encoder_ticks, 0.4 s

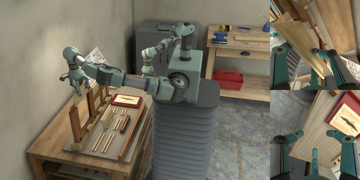R joints 69 77 -83 134 108 -100 88, 325 -351 976, 0 0 -100, 100 1 0, 72, tips 0 -44 147, 38 22 146, -38 22 147. L joints 104 17 -96 49 -120 123 -10, 633 169 1178, -4 0 -100, 100 1 -4, 56, tips 0 -2 141, 43 -30 147, -44 -30 146. Torso joints 464. Base. Camera -71 1362 2012, 24 -81 -53, -96 -27 -3
2834,2923,1102,3571,3274,906,3050,72,0,-44,147,38,22,146,-38,22,147,3235,2236,954,2604,682,3451,1936,56,0,-2,141,43,-30,147,-44,-30,146,464,0,0,2048

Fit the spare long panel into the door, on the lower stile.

2834,2923,1102,3570,3274,906,3049,71,0,-44,147,38,22,146,-38,21,147,3217,2215,940,2549,690,3458,1898,55,0,-10,135,42,-23,147,-43,-24,146,464,0,0,2048
